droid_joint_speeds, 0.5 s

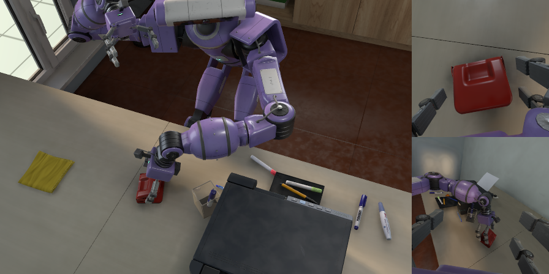R joints 50 89 50 141 -73 60 24, 448 -117 381, 61 74 -27, 78 -62 4, 128. L joints 121 62 -73 92 -82 67 -12, 707 5 40, 14 -39 -91, -93 -36 1, 128. Torso joints 202. Camera 1275 546 1211, -55 -30 -78, -40 91 -7

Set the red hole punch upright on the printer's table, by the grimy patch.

[0.00, 0.00, 0.00, 0.00, 0.00, 0.00, 0.00, 0.00, -0.04, -0.01, -0.01, -0.01, -0.03, -0.03, 0.00, 0.00, 0.000]
